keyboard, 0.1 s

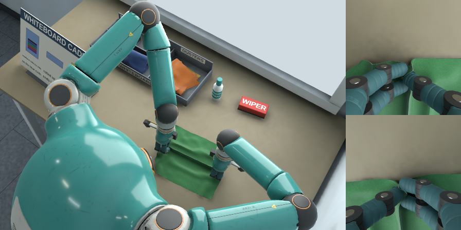R 198 1242 537, 1 100 -1, -47 -1 -88, 0, tips 0 -7 144, 12 3 145, -12 3 146. L 6 1241 634, -1 100 0, 48 1 88, 0, tips 0 8 145, 12 -3 146, -12 -1 146. Base. Camera 1264, 2 85 53, 100 -3 0

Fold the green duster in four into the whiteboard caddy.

R> d1 r4 w1 L> d1 r4 w1
